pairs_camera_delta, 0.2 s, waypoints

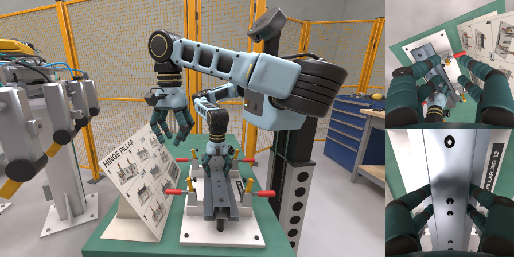R 96 173 715, 2 96 28, 100 -1 -6, 45, tips 18 -30 130, 19 31 131, -19 31 131, -19 -30 131. L -54 24 475, 2 96 30, -91 -11 40, 26, tips 19 22 131, 19 -21 131, -19 -21 131, -19 21 131. Base. Camera 487, -2 -96 -29

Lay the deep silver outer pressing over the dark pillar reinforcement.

R: position x=+1 y=+3 z=+1 rotation rx=+0.0 ry=-0.3 rz=-0.1 grip=-15 thumb thumb_x=+0 thumb_y=+31 thumb_z=-12 index index_x=+0 index_y=-48 index_z=-25 middle middle_x=+0 middle_y=-48 middle_z=-26 ring ring_x=+0 ring_y=+47 ring_z=-26 | L: position x=+0 y=+0 z=+0 rotation rx=-0.1 ry=+0.0 rz=+0.0 grip=+1 thumb thumb_x=+0 thumb_y=+0 thumb_z=+0 index index_x=+0 index_y=+0 index_z=+0 middle middle_x=+0 middle_y=+0 middle_z=+0 ring ring_x=+0 ring_y=+0 ring_z=+0 | base forward=+0 left=+0 turn_left=+0.0
